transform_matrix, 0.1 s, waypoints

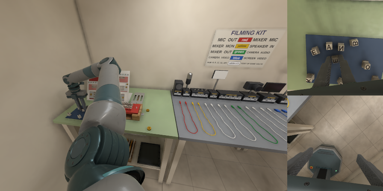R 514 -95 257, 0 0 -100, 0 -100 0, 128. L -22 872 28, 0 0 -100, 89 -46 0, 23. Base. Head 60 31. Camera 99 81 527, 43 74 -51, 86 -50 0
right matrix: 1.000 -0.001 -0.001 0.514 -0.001 -1.000 -0.001 -0.095 -0.001 0.001 -1.000 0.257; gripper: 0.128
left matrix: 0.456 0.890 -0.003 -0.022 0.890 -0.456 0.000 0.872 -0.002 -0.003 -1.000 0.028; gripper: 0.023
base: 0.000 0.000 0.000
head: 1.045 0.535

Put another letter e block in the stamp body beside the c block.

right matrix: 1.000 -0.001 -0.001 0.514 -0.001 -1.000 0.000 -0.095 -0.001 0.000 -1.000 0.257
left matrix: 0.456 0.890 -0.003 -0.022 0.890 -0.456 0.000 0.872 -0.001 -0.003 -1.000 0.030; gripper: 0.000
head: 1.035 0.539
